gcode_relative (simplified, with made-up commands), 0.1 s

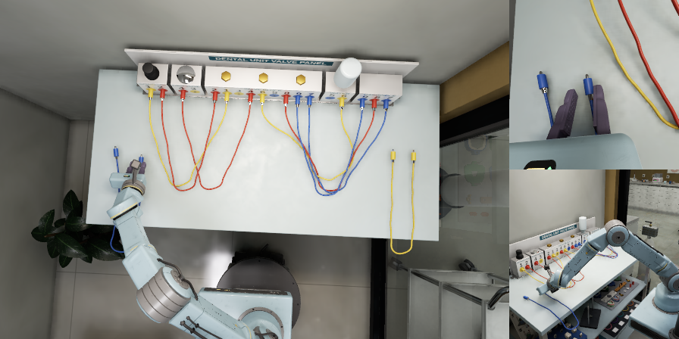R 594 410 36, 76 1 -65, 0 -100 0, 25. Base. Camera 494 35 1264, 9 1 -100, 5 -100 0

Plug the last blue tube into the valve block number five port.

G91 G1 X3.1 Y-0.4 Z-6.3 A-0.1 B-0.1 C0.9 S25.4
